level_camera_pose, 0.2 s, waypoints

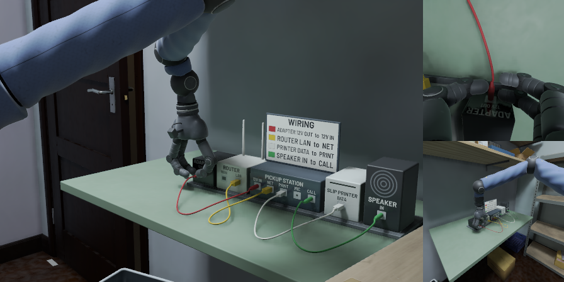R -47 432 1454, 9 100 1, -78 7 62, 15, tips 0 -20 158, 15 19 160, -15 18 160. Base. Camera 474, 0 22 98, 100 0 0
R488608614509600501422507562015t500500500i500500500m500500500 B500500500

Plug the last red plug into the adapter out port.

R488608614509600500423507563007t500504500i500496500m500496500
